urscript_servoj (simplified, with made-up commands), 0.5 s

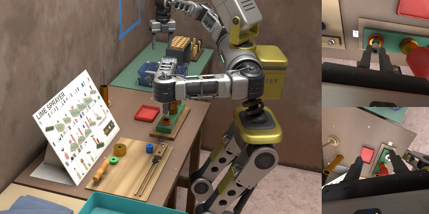R joints 109 78 -84 119 -74 110 121, 334 -335 292, 0 0 -100, -97 -23 0, 64. L joints 86 7 -96 106 85 -85 -105, 318 -49 113, 0 0 -100, -42 -91 0, 19. Torso joints 396. Base. Camera 444 1630 1021, -5 -88 -47, -100 4 4
right: servoj([1.9052, 1.3569, -1.4636, 2.0748, -1.2874, 1.9111, 2.1066])
right: rq_move(108)
left: servoj([1.5043, 0.1135, -1.6710, 1.8482, 1.4778, -1.4872, -1.8307])
left: rq_move(210)
set_torso([0.396])
set_base([0.000, 0.000, 0.0000])

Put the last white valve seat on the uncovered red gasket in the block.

left: servoj([1.4909, 0.1107, -1.6832, 1.8412, 1.4620, -1.4764, -1.8315])
left: rq_move(224)
set_base([0.000, 0.000, -0.0002])
